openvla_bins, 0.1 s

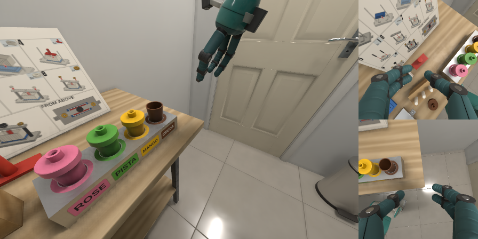R 74 -120 302, -27 63 73, 62 -46 63, 56, tips 0 -37 145, 12 36 147, -12 36 146. L -374 -35 85, -3 50 86, 100 -3 6, 24, tips 0 21 145, 12 -20 147, -12 -20 146. Base. Head -27 36. Camera 254, 0 -81 -59

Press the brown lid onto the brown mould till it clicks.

128 128 128 128 128 128 114 128 128 128 128 128 128 128 128 128 128 128 128 128 128 128 48 128 128 128 128 128 128 128 128 128 119 132 134 128 128
